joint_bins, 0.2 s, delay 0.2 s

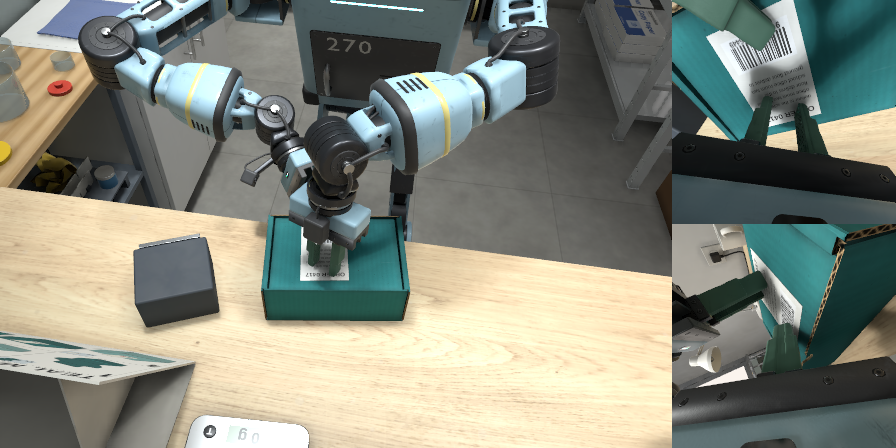R joints 104 40 -103 124 6 -47 -7, 515 -29 100, 71 57 -41, -31 -26 -91, 0. L joints 121 2 -105 63 98 -75 37, 597 -21 103, 16 -4 -99, 39 92 3, 28. Torso joints 444. Base. Camera 1080 55 765, -65 -8 -76, -15 99 3

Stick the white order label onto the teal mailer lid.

128 128 128 128 128 128 128 0 127 127 128 126 128 128 127 65 128 128 128 128
